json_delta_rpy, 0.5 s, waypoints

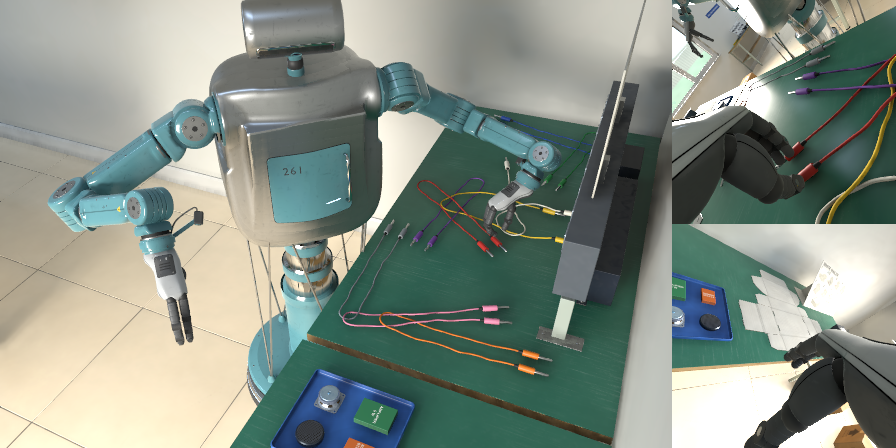R 439 -342 235, 0 0 -100, 100 0 0, 96, tips 15 -12 123, 21 106 124, 4 106 125. L 205 483 50, 7 -4 -100, -14 99 -5, 24, tips 15 -27 124, 21 -66 125, 4 -67 125. Base. Camera 1348 -268 1114, -76 20 -62, 29 96 -4

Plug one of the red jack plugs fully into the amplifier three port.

{"right": {"position": {"x": 0.0, "y": 0.1, "z": 0.1}, "rotation": {"roll": -0.1, "pitch": 0.0, "yaw": 0.1}}, "left": {"position": {"x": -2.1, "y": -0.1, "z": -36.5}, "rotation": {"roll": 0.0, "pitch": -0.1, "yaw": -0.7}, "grip": 0.26, "thumb": {"thumb_x": -0.1, "thumb_y": 0.7, "thumb_z": 0.0}, "index": {"index_x": 0.1, "index_y": -0.4, "index_z": 0.1}, "middle": {"middle_x": 0.1, "middle_y": 0.4, "middle_z": 0.1}}, "base": {"forward": 0.1, "left": 0.2, "turn_left": 0.0}}
